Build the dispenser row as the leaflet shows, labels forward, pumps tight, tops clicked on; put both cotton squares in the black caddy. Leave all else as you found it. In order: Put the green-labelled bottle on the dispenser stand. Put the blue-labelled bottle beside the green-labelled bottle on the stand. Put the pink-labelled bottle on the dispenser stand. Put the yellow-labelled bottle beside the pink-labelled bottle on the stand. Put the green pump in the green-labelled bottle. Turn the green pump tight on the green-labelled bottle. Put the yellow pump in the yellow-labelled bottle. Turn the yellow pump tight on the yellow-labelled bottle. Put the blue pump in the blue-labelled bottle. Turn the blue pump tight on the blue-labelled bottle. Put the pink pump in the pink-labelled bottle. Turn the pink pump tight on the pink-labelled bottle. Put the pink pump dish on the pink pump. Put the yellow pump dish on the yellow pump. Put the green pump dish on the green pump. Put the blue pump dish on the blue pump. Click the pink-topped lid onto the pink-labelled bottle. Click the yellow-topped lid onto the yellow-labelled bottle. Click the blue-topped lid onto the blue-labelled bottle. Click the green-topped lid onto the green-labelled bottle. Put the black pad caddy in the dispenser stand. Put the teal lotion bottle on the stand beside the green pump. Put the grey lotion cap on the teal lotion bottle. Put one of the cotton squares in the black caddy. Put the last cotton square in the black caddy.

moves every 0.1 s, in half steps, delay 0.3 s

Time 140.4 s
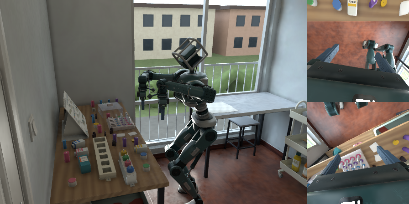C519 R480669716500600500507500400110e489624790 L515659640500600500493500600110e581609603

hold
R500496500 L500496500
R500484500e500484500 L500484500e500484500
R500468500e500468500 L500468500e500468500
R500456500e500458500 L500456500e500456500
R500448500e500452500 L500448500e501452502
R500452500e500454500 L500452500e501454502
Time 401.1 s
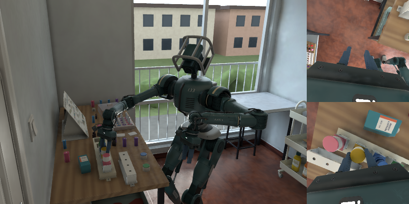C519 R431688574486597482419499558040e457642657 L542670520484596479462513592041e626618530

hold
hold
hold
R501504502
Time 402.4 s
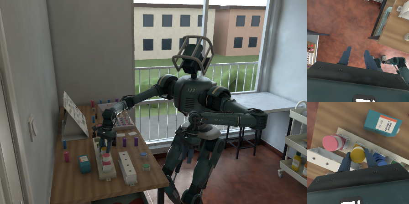C519 R431688575487597482418500558044e457642657 L541670520484597479462513592041e626618530

hold
R499492498
R500480500
R507466503502498499500
R515456509503492501510
R542454521506478501500
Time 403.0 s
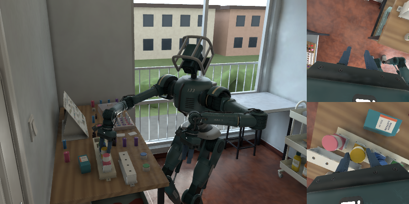C519 R431688575487597482419500558050e457641657 L541670520484597479462513592041e626618530

R567460533510466501500
R583470544513458501500
R591480548513452501500
R595492551513450501500e495512525
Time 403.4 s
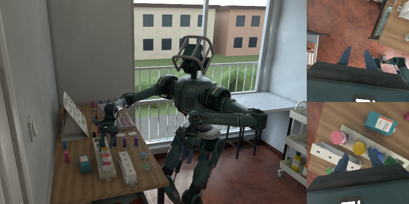C519 R435679577488598483414498551060e455638659 L541670520484597479462513592041e626618530

R598500551513450499500
R594512549513448499500e495500518
R589528545513448499500e494494516
R578552540512448497500e498510516
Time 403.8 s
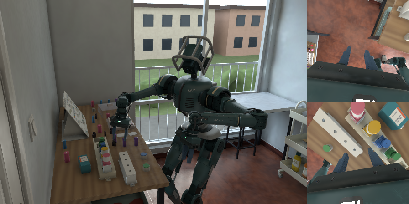C519 R454674587491599488402493519060e452639666 L541670520484597479462513592041e626618530

R569572536511448495500
R565584534511446495500
R558582531508450495500
R543562522507464496500
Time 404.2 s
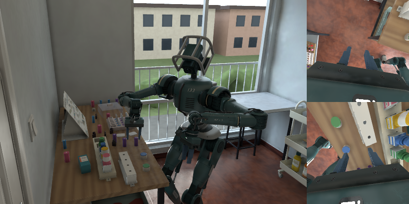C519 R473680596495600494402494480060e452640670 L541670520484597479462513592041e626618530

R528538513503478498500
R513518506
hold
hold
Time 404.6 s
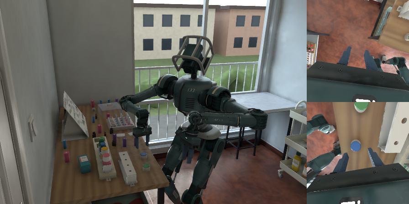C519 R484695603499600499414499450060e454647671 L541670520484597479462513592041e626618530

R500500500
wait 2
R499506498502500499500
R499516498
R500528496
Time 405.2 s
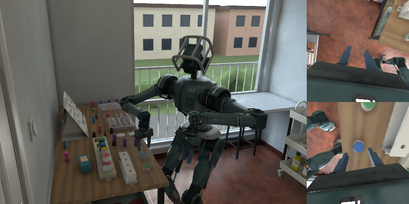C519 R486699604500600500417499444060e454648671 L541670520484597479462513592041e626618530

R500534496
R501536497500498500500
R499534498
R499532498
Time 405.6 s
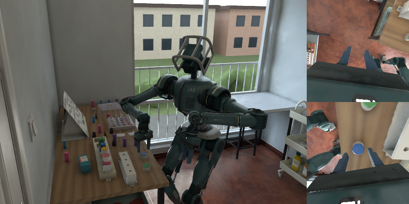C519 R486703603500600501417500444060e455649671 L541670520484597479462513592041e626618530

R500530500
R500524500
R500514500
R500506500
